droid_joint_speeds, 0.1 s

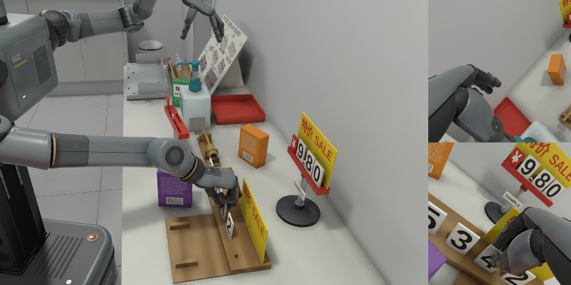R joints 63 66 -74 87 61 -29 34, 734 -259 867, 18 6 -98, 93 30 19, 0, tips 17 38 124, 24 55 124, 6 54 125, -13 40 66. L joints 66 63 -30 110 64 -101 53, 602 215 1150, 0 0 -100, -100 -7 0, 96, tips 17 13 122, 29 -106 123, 6 -107 125, -18 -107 121. Torso joints 585. Camera 764 -964 1483, -8 85 -53, 99 11 4

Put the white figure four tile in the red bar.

[0.14, 0.14, 0.07, 0.14, 0.22, -0.18, -0.12, 1.00, 0.005, 0.009, -0.003, 0.000, -0.009, 0.002, 0.000, 0.000, 0.000, 0.000, 0.000, -0.013, 0.01, -0.01, -0.01, -0.01, 0.00, 0.00, 0.00, 0.00, 0.000, 0.000, 0.000, 0.000, 0.000, 0.000, 0.000, 0.000, 0.000, 0.000, 0.000, 0.000, 0.000]
